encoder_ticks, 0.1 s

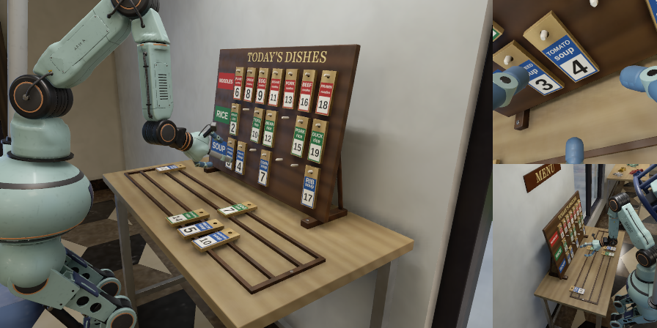R joints 39 35 136 126 67 -16, 441 -162 896, 88 21 -44, -31 -45 -84, 84, tips 0 -50 146, 43 25 147, -43 25 147. Torso joints 253. Base. Camera -118 -1123 1201, 55 78 -29, 82 -57 1
2492,2446,3593,3480,2813,1870,84,0,-50,146,43,25,147,-43,25,147,253,0,0,2048

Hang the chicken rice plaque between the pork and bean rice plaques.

2572,2412,3566,3275,2717,1779,84,0,-50,146,44,25,147,-44,25,147,253,0,0,2048
